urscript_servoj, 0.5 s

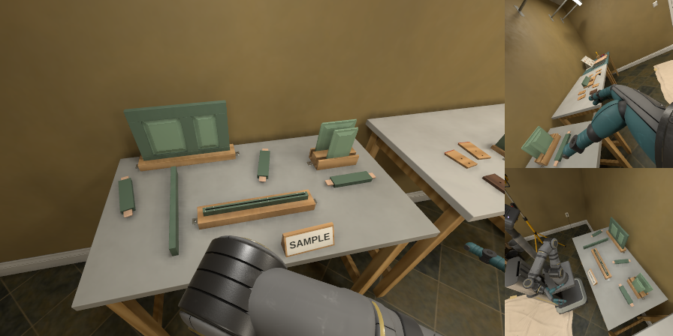R joints 113 -43 -13 142 69 78 -12, 132 -239 358, 97 -5 -23, -7 -99 -8, 81, tips 13 -10 103, 18 89 104, 3 90 105. Torso joints 463. Base. Camera 32 142 663, 72 -13 -68, -18 -98 0
servoj([1.9660, -0.7422, -0.2294, 2.4823, 1.2105, 1.3577, -0.2097])
rq_move(0)
set_thumb([0.013, -0.010, 0.103])
set_index([0.018, 0.089, 0.104])
set_middle([0.003, 0.090, 0.105])
set_torso([0.463])
set_base([0.000, 0.000, 0.0000])

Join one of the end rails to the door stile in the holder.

servoj([1.9660, -0.7391, -0.2307, 2.4810, 1.2098, 1.3580, -0.2108])
set_base([0.002, -0.006, 0.0207])
